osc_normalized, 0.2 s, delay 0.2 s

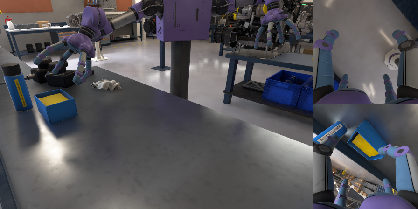R 584 -735 1074, 35 -54 -77, 87 49 5, 195, tips 0 -110 179, 63 0 179, 0 110 179, -109 0 179. L 460 412 1132, 30 11 -95, 49 -87 5, 195, tips 0 110 179, 110 0 179, 0 -110 179, -110 0 179. Camera 1434 -569 1308, -87 23 -43, 26 97 -1

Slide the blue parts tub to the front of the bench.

[-0.006, -0.002, -0.003, 0.004, 0.008, 0.002, -1.00, 0.000, 0.000, 0.000, 0.000, 0.000, 0.000, 0.000, 0.000, 0.000, 0.000, 0.000, 0.000, 0.000, 0.000, 0.000, 0.000, 0.000, 0.000, -1.00, 0.000, 0.000, 0.000, 0.000, 0.000, 0.000, 0.000, 0.000, 0.000, 0.000, 0.000, 0.000]
